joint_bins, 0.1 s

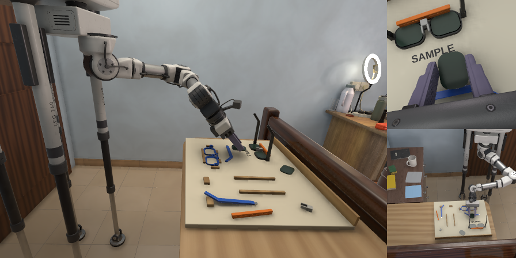R joints -48 85 99 122 142 80 -85, 783 -80 54, 67 6 -74, 8 -100 -1, 37. Torso joints 661. Base. Camera 677 -741 348, -9 93 -35, 99 12 6

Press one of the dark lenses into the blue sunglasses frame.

120 134 129 134 120 106 149 74 126 128 128 128
